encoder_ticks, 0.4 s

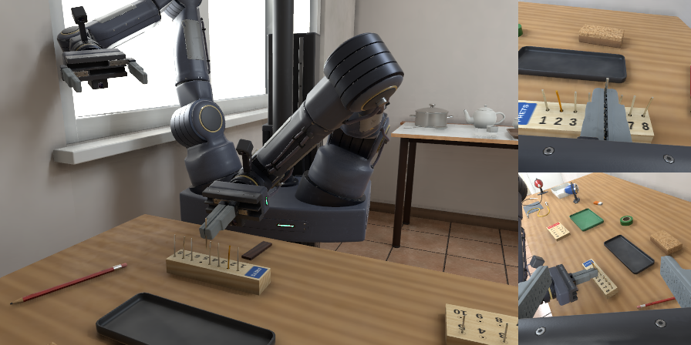R joints 27 -16 -7 121 56 74 74, 357 -231 1108, 56 77 -32, 79 -61 -9, 110. L joints -4 68 36 135 23 -102 135, 441 -7 870, 96 -14 -25, -15 -99 -1, 1. Torso joints 441. Camera 1014 258 1124, -93 -29 -24, -30 96 -1
2357,1871,1969,3421,2689,2891,2887,110,1998,2822,2456,3582,2311,889,3579,1,441

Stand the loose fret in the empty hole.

2357,1871,1970,3421,2689,2891,2887,110,2000,2823,2446,3563,2299,900,3572,0,441
